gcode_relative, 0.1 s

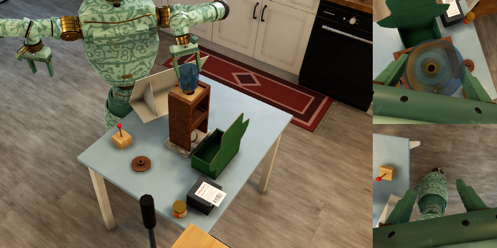R 377 -367 419, -1 0 -100, -48 -88 0, 72. L 550 236 437, 49 8 -87, 18 -98 1, 89. Base. Camera 1754 -96 1402, -67 18 -72, 25 97 1

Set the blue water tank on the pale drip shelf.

T2 G91 G1 X1.0 Y0.0 Z-2.2 A-0.1 B-0.4 C0.0 S78.4
